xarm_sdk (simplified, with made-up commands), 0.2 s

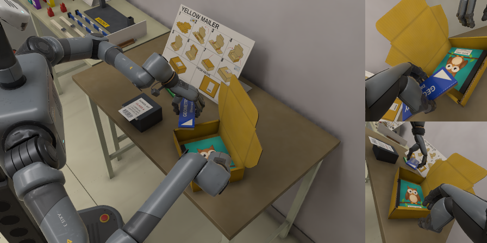R 554 -234 941, 11 14 -98, 53 83 18, 31, tips 17 23 124, 26 70 124, 6 71 124, -15 71 121. L 554 57 941, 0 0 -100, -94 35 0, 53, tips 17 -13 123, 27 -82 125, 6 -83 124, -16 -83 121. Base. Camera 278 -810 1833, 20 67 -72, 96 -29 0
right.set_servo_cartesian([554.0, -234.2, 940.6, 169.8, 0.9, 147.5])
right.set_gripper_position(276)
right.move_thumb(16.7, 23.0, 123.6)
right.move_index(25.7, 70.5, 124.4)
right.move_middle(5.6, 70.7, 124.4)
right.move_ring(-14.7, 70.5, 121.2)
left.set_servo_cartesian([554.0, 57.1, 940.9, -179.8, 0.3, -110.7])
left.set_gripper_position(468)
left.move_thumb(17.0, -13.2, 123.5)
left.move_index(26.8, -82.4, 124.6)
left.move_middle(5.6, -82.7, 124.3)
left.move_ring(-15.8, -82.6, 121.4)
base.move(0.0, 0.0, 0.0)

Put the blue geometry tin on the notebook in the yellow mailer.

right.set_servo_cartesian([553.8, -234.2, 940.7, 169.7, 0.9, 147.5])
right.set_gripper_position(277)
right.move_thumb(16.7, 23.4, 123.6)
right.move_index(25.9, 71.0, 124.4)
right.move_middle(5.6, 70.8, 124.3)
right.move_ring(-15.0, 70.6, 121.1)
left.set_servo_cartesian([565.3, 2.9, 937.5, -179.8, -0.2, -102.9])
left.set_gripper_position(339)
left.move_thumb(18.0, -32.4, 120.6)
left.move_index(25.8, -71.4, 123.8)
left.move_middle(5.6, -76.9, 123.5)
left.move_ring(-15.7, -79.7, 121.3)
base.move(0.1, 0.0, 0.0)
